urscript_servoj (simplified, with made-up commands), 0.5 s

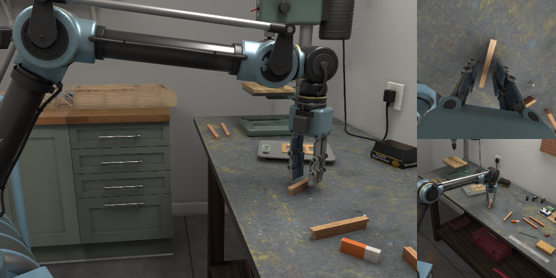R joints -58 30 97 -1 90 -37, 680 663 41, 0 0 -100, 100 8 0, 38. Camera 1149 -34 354, -73 62 -28, 64 76 0
servoj([-1.0077, 0.5169, 1.6867, -0.0135, 1.5644, -0.6445])
rq_move(174)

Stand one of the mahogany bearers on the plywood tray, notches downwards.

servoj([-1.0078, 0.5224, 1.7184, -0.0135, 1.5650, -0.6441])
